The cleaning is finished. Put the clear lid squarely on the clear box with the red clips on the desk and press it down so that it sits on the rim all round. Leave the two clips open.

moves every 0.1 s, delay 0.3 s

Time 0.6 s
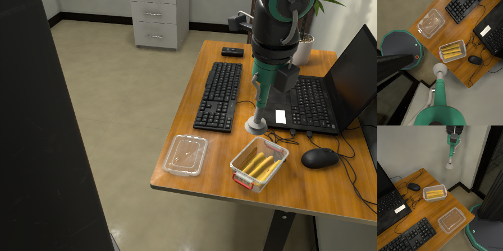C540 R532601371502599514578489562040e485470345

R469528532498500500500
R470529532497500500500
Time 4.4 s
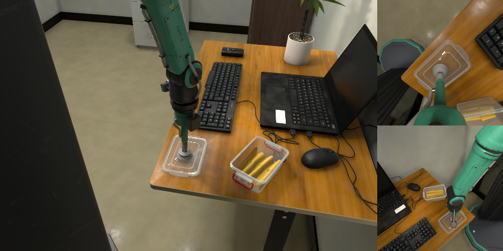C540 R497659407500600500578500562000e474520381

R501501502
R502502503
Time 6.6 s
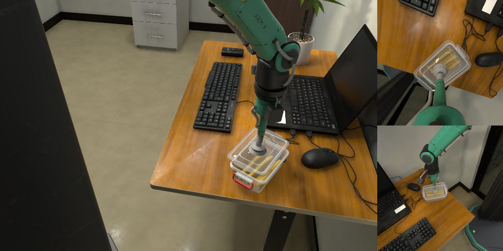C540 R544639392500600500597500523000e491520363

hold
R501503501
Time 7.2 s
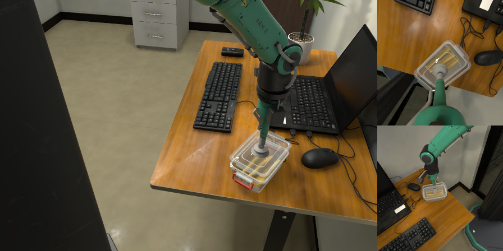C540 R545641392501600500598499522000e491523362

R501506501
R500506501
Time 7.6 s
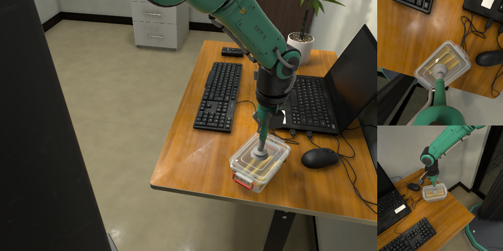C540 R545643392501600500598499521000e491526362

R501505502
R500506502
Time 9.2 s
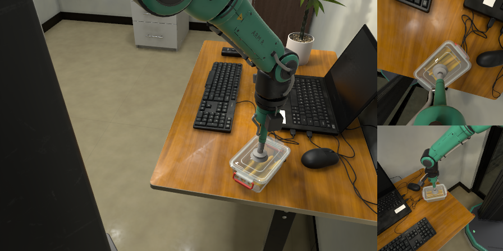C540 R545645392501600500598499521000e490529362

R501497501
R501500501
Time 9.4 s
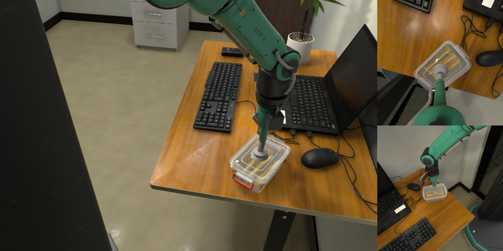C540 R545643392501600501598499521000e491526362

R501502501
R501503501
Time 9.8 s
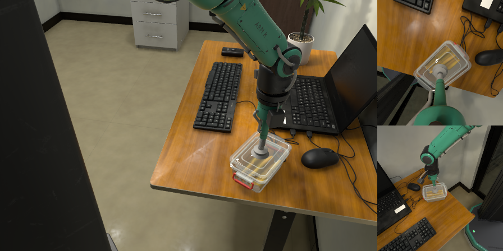C540 R545642391501600500598499521000e491524362

hold
R501503502
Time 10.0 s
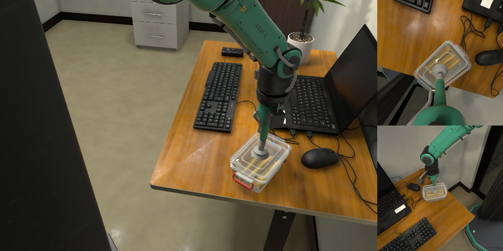C540 R545642391501600500598499521000e491525362

R501505502
R500505502
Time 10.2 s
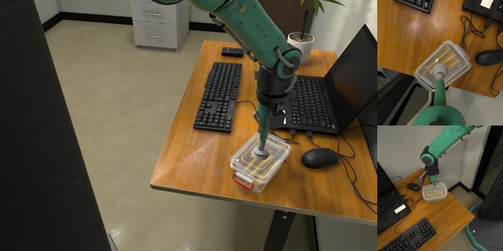C540 R545642391501600500598499521000e491525362

R500504502
R501504502
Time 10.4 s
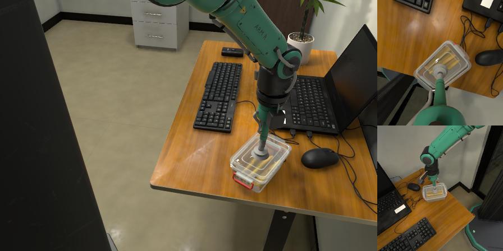C540 R546643391501600500598499521000e491525362

R501505501
R501505501
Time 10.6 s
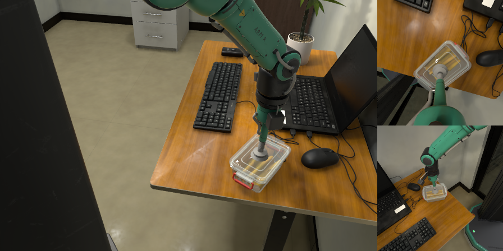C540 R545644392501600500598499521000e491527362

R501504501
R501504502
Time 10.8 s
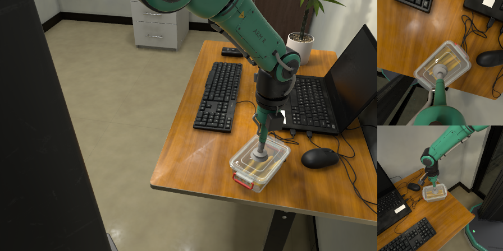C540 R545644392501600500598499521000e490528362

R501505502
R501506501
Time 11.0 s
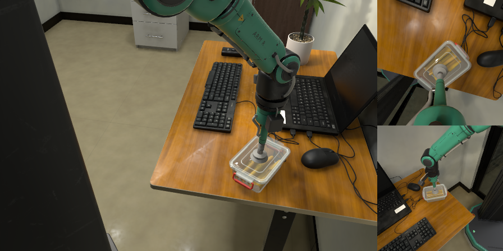C540 R545645391501600500598499521000e490529362

R500507501
hold
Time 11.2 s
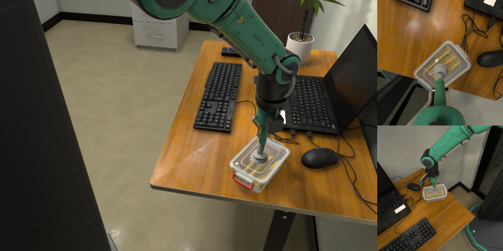C540 R545646392501600500598499521000e490530362

R500507501
hold
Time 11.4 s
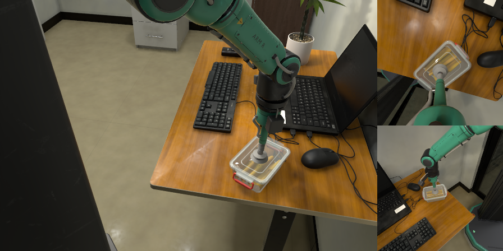C540 R545646392500600501598500521000e490531362

hold
R500504501
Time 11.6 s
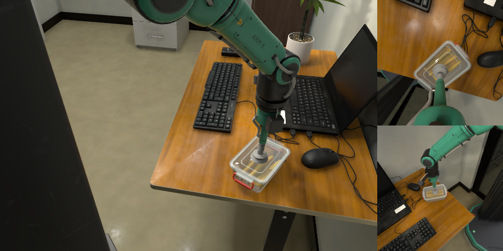C540 R545646392500600501598499521000e490531362

R500501501499500500530
R500500501
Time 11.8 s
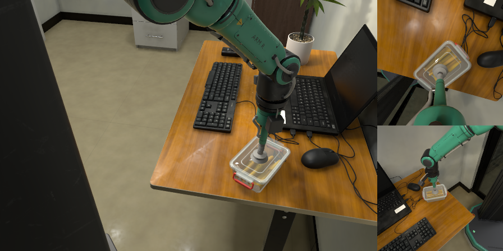C540 R545646392500600501598499521000e490531361

hold
R500500501500500500500
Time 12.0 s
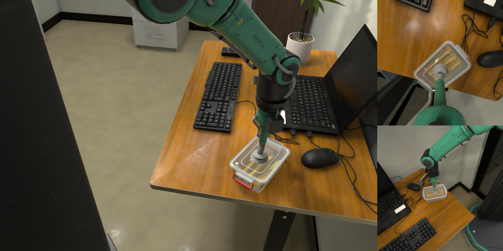C540 R545646392500600501598499521000e490531362

hold
hold
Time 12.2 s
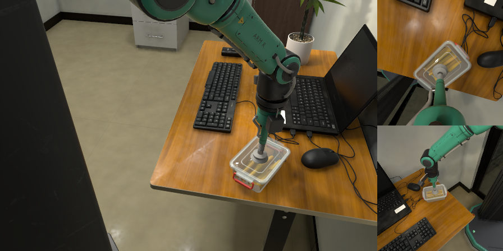C540 R546646392500600500598500521040e490530362

R498498499
R498493499
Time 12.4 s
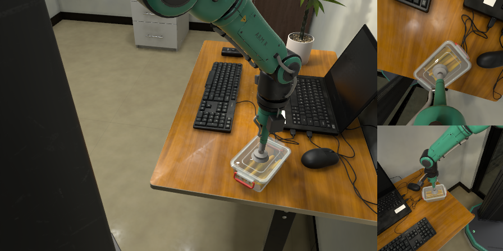C540 R546646392500600500598500521040e490529362

R498486500500500499500
R499478500502500496500
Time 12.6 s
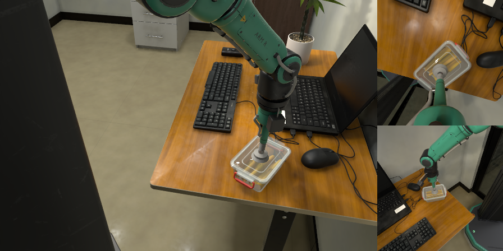C540 R546646392500600500598500521040e490529362

R498473499504500492500
R496473498506500489500
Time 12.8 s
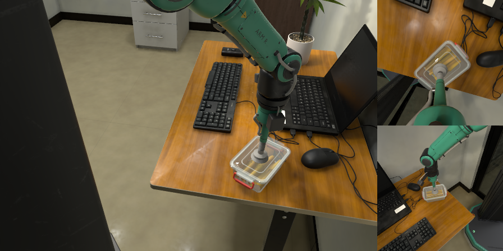C540 R546645392500600500598500521040e491527362

R495476498507500487500
R494478498507500486500
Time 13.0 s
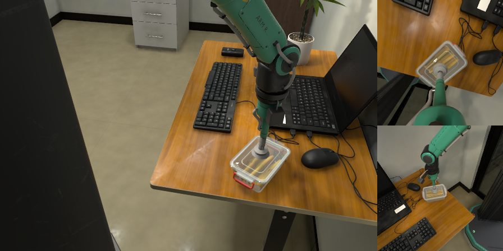C540 R546639392505600502598495521040e491519362

R494478497507500485500
R493479498508500485500
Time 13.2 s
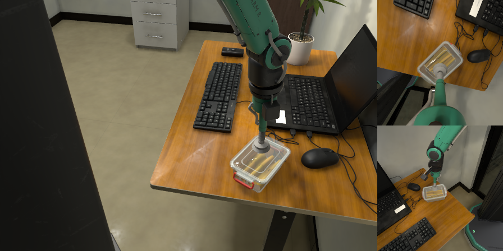C540 R545633391514599508597485520040e491507362

R491480497508500486500
R491480495507500486500
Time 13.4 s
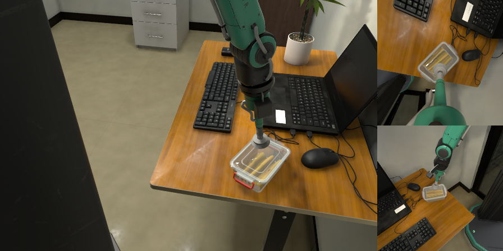C540 R544628391525596513594473519040e489498361

R490480495507500485500
R489482495508500485500
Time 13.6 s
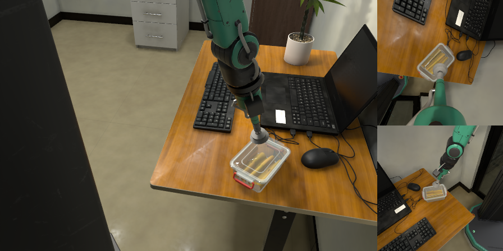C540 R543625390533593518592464518040e487492360

R488483494508500485500
R487484494507500486500
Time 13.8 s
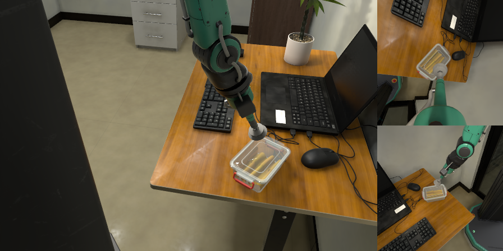C540 R541621389542588523587454515040e485488359

R488487495507500487500
R491490496505500490500
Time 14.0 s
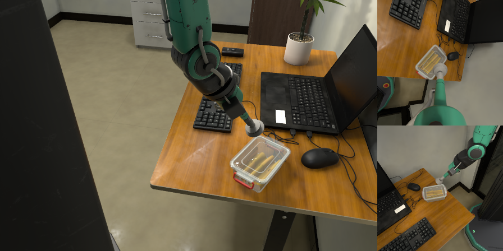C540 R538616387554579529580441511040e483485358

R493494497503500494500
R496497499502500496500
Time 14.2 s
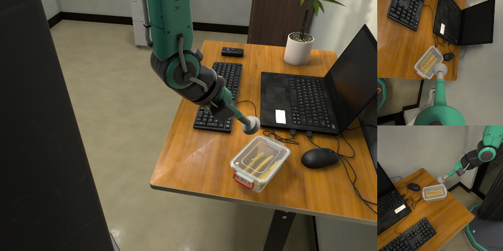C540 R535612386562571533574433508040e481485357

hold
hold
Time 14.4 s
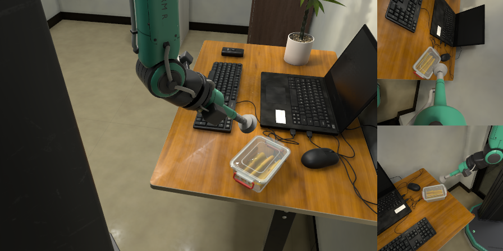C540 R533610385566566536569428506040e481486357

hold
hold
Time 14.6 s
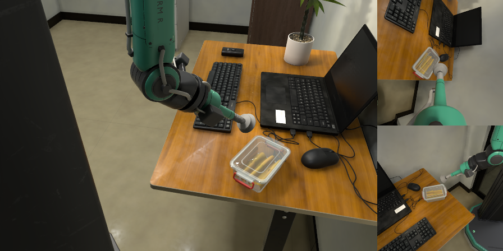C540 R532610385567564536568427505040e481487357

hold
R499499500
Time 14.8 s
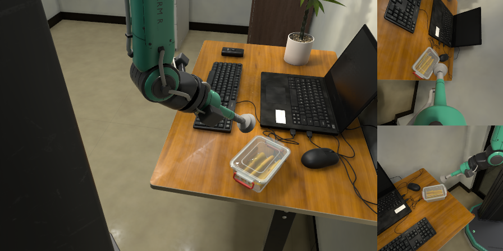C540 R532610385567564536568426505040e481487357

R498499499
R498499499
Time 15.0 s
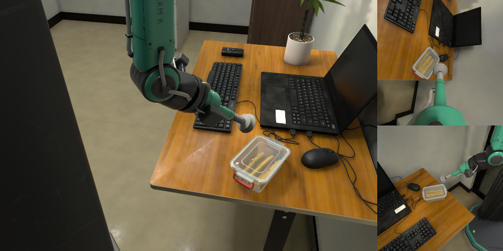C540 R533610385567564536568426505040e481487357

hold
hold
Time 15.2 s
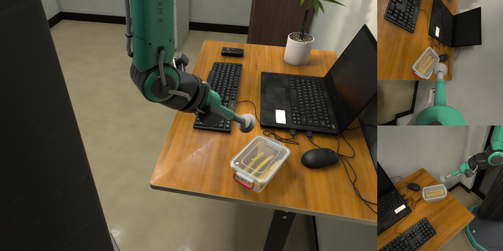C540 R533610385567564536568426505040e481487357

Re504499504
hold
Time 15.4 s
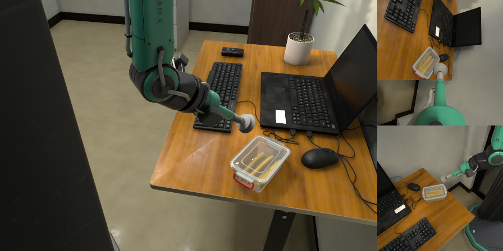C540 R532610384567564536568426505040e481487357

Re504499504
hold
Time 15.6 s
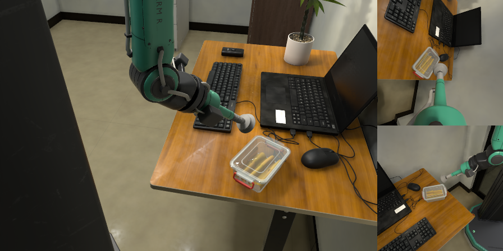C540 R532610384567564536568426505040e481487357

hold
hold
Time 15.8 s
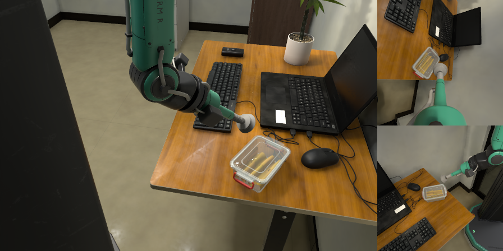C540 R532610384567564536568426505040e481487357

hold
hold
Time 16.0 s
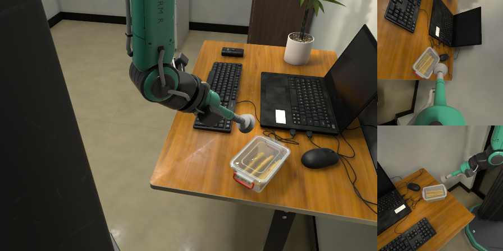C540 R532610384567564536568427505040e482487357

hold
hold
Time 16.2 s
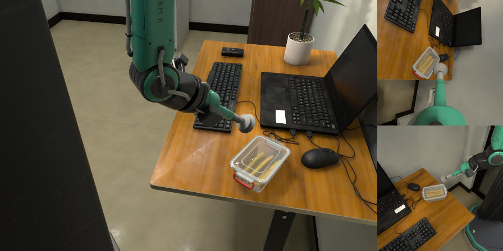C540 R532610384567564536568427505040e482487357

hold
hold
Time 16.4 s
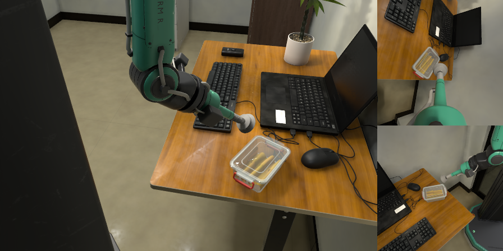C540 R532610384567564536568427505040e482487357

hold
hold
